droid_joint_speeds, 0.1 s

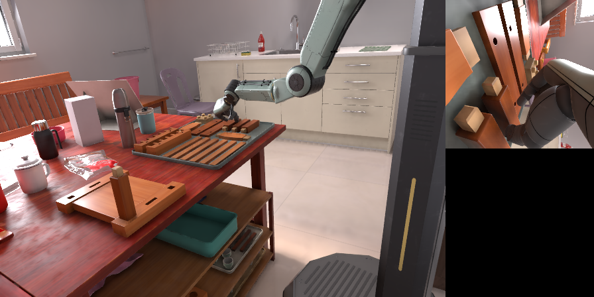R joints 5 19 67 -36 -39 -14, 732 -170 50, 13 -69 -71, 98 19 0, 23, tips 20 27 148, 20 86 150, 8 53 90, -14 48 80. Torso joints 686. Base. Camera -255 902 469, 66 -66 -36, -73 -68 -9

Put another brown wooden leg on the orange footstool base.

[-0.02, 0.06, -0.18, -0.10, 0.08, 0.13, 0.80, 0.000, 0.000, 0.000, 0.000, 0.000, 0.000, 0.000, 0.000, 0.000, 0.000, 0.000, 0.000, 0.000, 0.000, 0.000, 0.00]
